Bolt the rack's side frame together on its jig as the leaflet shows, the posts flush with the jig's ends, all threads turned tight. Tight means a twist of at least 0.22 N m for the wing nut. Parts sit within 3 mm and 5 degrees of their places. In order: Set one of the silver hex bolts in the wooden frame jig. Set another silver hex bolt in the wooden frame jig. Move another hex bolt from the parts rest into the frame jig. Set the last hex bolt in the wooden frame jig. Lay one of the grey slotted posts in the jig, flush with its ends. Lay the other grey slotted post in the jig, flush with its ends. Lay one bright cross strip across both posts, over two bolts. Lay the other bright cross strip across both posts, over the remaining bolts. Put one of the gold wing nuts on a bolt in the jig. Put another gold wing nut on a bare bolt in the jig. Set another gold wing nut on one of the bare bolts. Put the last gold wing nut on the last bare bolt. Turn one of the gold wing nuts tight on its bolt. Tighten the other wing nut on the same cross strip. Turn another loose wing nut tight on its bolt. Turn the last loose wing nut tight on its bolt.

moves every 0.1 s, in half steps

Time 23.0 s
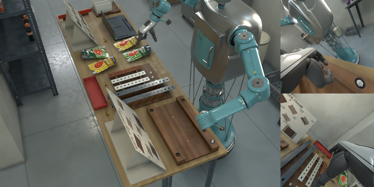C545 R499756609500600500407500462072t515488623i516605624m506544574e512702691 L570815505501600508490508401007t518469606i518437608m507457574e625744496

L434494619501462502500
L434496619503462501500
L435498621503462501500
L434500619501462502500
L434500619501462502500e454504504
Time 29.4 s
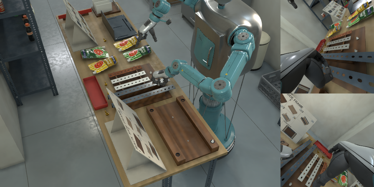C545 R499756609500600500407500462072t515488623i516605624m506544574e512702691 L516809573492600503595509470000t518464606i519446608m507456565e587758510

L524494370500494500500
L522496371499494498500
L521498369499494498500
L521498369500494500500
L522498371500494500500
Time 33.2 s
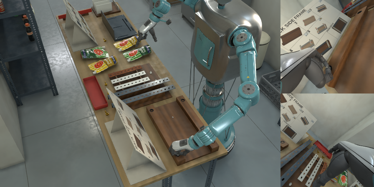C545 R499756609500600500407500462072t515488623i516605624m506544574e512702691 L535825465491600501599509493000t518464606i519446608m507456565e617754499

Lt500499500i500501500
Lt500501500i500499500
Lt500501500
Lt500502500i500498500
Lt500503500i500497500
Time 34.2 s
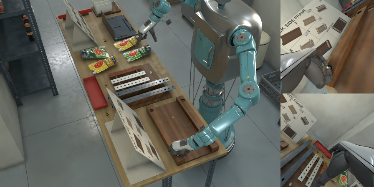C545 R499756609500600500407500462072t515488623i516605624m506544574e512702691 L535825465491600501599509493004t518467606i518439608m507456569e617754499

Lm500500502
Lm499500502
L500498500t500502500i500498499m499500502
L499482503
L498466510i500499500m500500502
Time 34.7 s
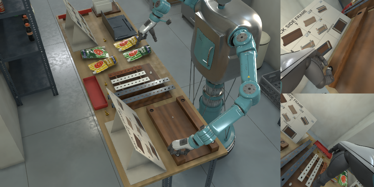C545 R499756608500600500407500462072t515488623i516605624m506544574e512702691 L535823465491600501599509493007t518469606i518437607m506456574e617754499

L493464538500504500500e522468490
L487474570500508500500
L481482601500510500500
L478486620502512499500
L478488629502512499500
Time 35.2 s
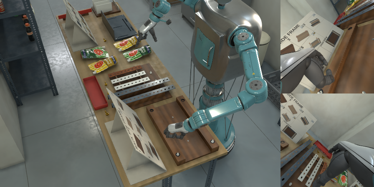C545 R499756609500600500407500462072t515488623i516605624m506544574e512702691 L531817488492600501598508484007t518469606i518437608m506456574e623747497

L476490630501512502500
L476494630501514502500e479492500
L476496630502514499500
L476496630502512499500
L476498630502512499500
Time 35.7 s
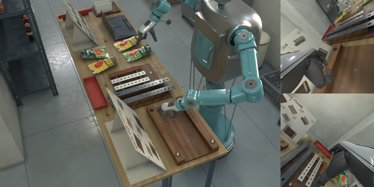C545 R499756609500600500407500462072t515488623i516605624m506544574e512702691 L524816523492600502596509473007t518469606i518437608m506456574e618746497

L476500629500512500500
L476500629500512500500
L476500629501512502500
L477500628501514502500e428526527
L478502629500514500500e421526535
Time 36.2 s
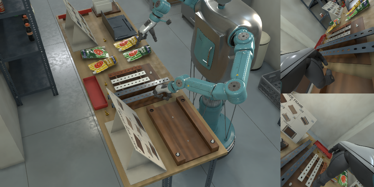C545 R499756608500600500407500462072t515488623i516605624m506544574e512702691 L518816557492600503592509462007t518469606i518437608m506456574e602753502

L476504630500512500500e419530543
L476506629502512499500
L477506628502512499500
L477506628500512500500
L476508629501512502500
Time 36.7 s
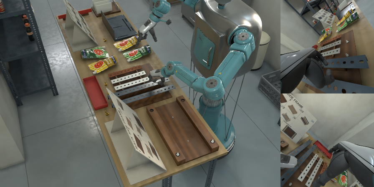C545 R499756608500600500407500462072t515488623i516605624m506544574e512702691 L511817592493600504587508452007t518469606i518437608m506456574e580761516

L476510630501514502500e427522584
L477512628500514500500e431516591
L476518626498512501500e440518600
L479522622501512502500e453520600
L485522592501510502500e469514578
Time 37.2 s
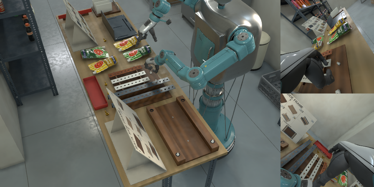C545 R499756609500600500407500463072t515488623i516605624m506544574e512702691 L506821622493600505582508443007t518469606i518437608m506456574e563766541

L491520555501506502500
L494516526
L498512513500502500500
L500508504500502500500
L500506500
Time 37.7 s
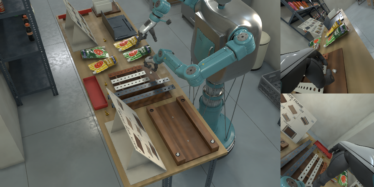C545 R499756609500600500407500462072t515488623i516605624m506544574e512702691 L504825630493600505579509440007t518469606i518437608m506456574e561768549

hold
hold
L500500500
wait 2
L500514504
L501530506
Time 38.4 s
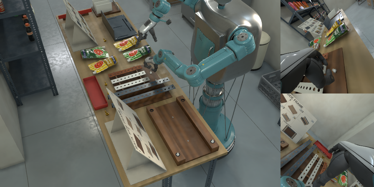C545 R499756609500600500407500462072t515488623i516605624m506544574e512702691 L504825630493600505580509440007t518469606i518437608m506456574e561769550

L500534504
L498528501
L500520500
L500514500
hold
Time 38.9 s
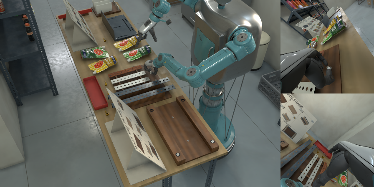C545 R499756609500600500407500462072t515488623i516605624m506544574e512702691 L504833631493600505580509440007t518469606i518437608m506456574e562773552

hold
hold
Lt500495500i500505500
L503500501
Li501505500
Li501505500
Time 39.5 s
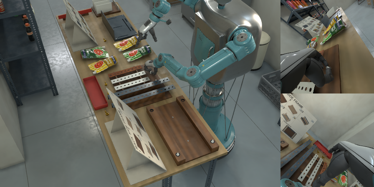C545 R499756609500600500407500462072t515488623i516605624m506544574e512702691 L504833631493600505580509440001t518465606i518441608m506456574e562773552

Li501505500
Lt500499500i500505499
Lt500501500i500501499
Lt500499498i500502498m500500497
hold
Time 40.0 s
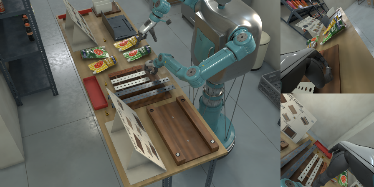C545 R499756609500600500407500462072t515488623i516605624m506544574e512702691 L504833631493600505580509440000t518465606i519445608m506456574e562773552

Lt501496498i501504498m500500497
Lm500500497
Li500503499m500500497
Lm500500497
Lt500497499m500500497
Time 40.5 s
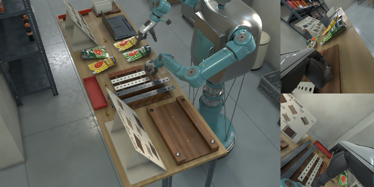C545 R499756609500600500407500462072t515488623i516605624m506544574e512702691 L504833631493600505580509440000t518464605i519446608m506456569e562773552

Lm500500497
hold
Lm500499498
hold
hold
L500492500
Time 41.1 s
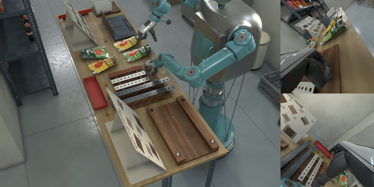C545 R499756609500600500407500462072t515488623i516605624m506544574e512702691 L504833631493600505580509440000t518464605i519446608m506455565e562773552

L500484500
L499472498
L500462491
L499450473500498500500
L499446451e501464450
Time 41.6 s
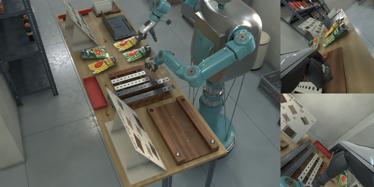C545 R499756609500600500407500462072t515488623i516605624m506544574e512702691 L504825629493600505580509440000t518464605i519446608m506455565e562769548

L499446421500498500500e512456428
L498450394e525456412
L497460379500498500500e537460408
L497472375499496498500e546464412
L499480374501496497500e553466420
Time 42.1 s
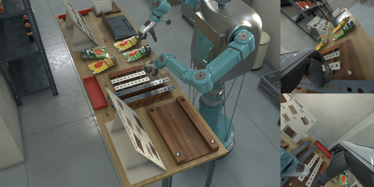C545 R499756608500600500407500462072t515488623i516605624m506544574e512702691 L504813602492600505581509442000t518464605i519446608m506455565e569759526

L498486372e556468427
L498492372500498500500e557470436
L498498372500496500500
L498502372
L498508372499496498500
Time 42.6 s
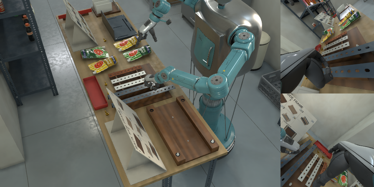C545 R499756608500600500407500462072t515488623i516605624m506544574e512702691 L504811571492600505583509444000t518464605i519446608m506455565e584752510

L498518372
L498526381
L499528412500498500500
L500524445
L500520475
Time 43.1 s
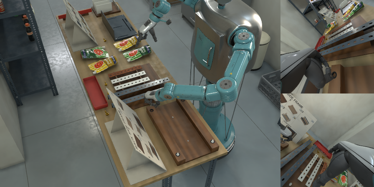C545 R499756608500600500407500462072t515488623i516605624m506544574e512702691 L503817541493600505584509446000t518464605i519446608m506455565e593754506

L499514489
L499510498498500501500
hold
hold
L500500500
hold
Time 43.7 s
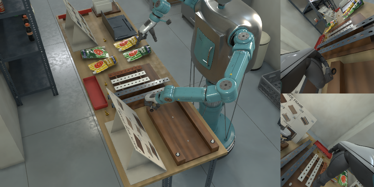C545 R499756608500600500407500462072t515488623i516605624m506544574e512702691 L503819540492600505584509446000t518464605i519446608m506455565e593755506

hold
hold
L503512501500488500500
L504524500500480500500e503496496
L504522500500484500500
L500514500
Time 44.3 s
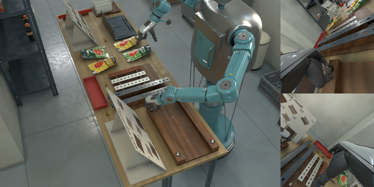C545 R499756609500600500407500462072t515488623i516605624m506544574e512702691 L504823540492600504589509455000t518464605i519446608m506455565e593754505

L501510502
L501510502
L500508500
L500506500
L500506500
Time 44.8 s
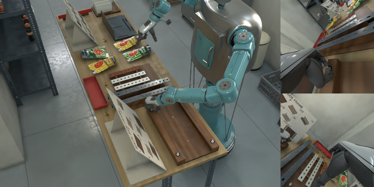C545 R499756609500600500407500462072t515488623i516605624m506544574e512702691 L504825540492600504589509455000t517464605i519446608m506455565e593755506

hold
hold
hold
Lt501498500
Lt500499500i500501500
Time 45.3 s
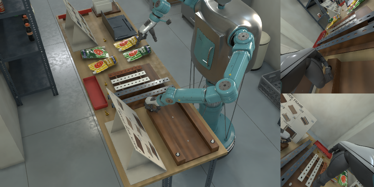C545 R499756609500600500407500462072t515488623i516605624m506544574e512702691 L504825540492600504589509455000t518464606i519445608m506455565e593756506

Lt500501500i500499500
hold
Lt500502500i500498500
Lt500503500i500497500
Lt500503500
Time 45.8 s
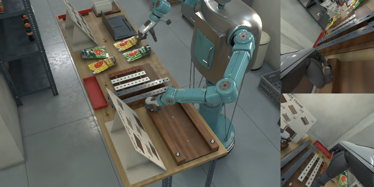C545 R499756609500600500407500462072t515488623i516605624m506544574e512702691 L504825540492600504589509455002t517466606i519443608m506455565e593756506

Lt500501500i499497500m500500501
Li499497499m500501505
Li499498500m500501507
Li500499500
Lm500501503
